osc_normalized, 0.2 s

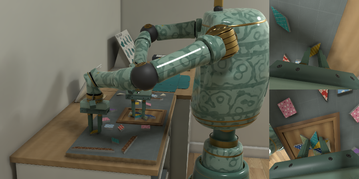R 387 21 45, 0 1 -100, 100 -3 -1, 31. L 537 217 39, 0 0 -100, 100 -8 0, 25. Base. Camera 179 1568 594, 14 -95 -27, -99 -15 1

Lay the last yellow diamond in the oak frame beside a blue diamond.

[0.005, -0.013, 0.040, 0.008, -0.010, -0.015, 0.43, -0.012, -0.009, 0.041, 0.002, 0.002, -0.013, 0.63, 0.000, 0.000, 0.000]
